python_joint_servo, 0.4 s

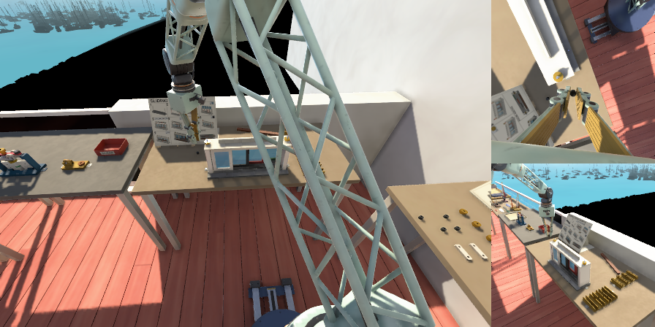R joints -27 43 83 1 54 146, 819 402 247, 0 1 -100, -87 50 0, 14. Torso joints 149. Base. Camera 62 204 783, 72 -5 -69, -7 -100 0
arm.servo_j([-0.467, 0.746, 1.448, 0.012, 0.937, 2.555])
arm.gripper.move(0.014)
torso.move(0.149)
base.move(0.000, 0.000, 0.000)

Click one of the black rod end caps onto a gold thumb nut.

arm.servo_j([-0.404, 0.720, 1.450, -0.001, 0.973, 2.499])
arm.gripper.move(0.000)
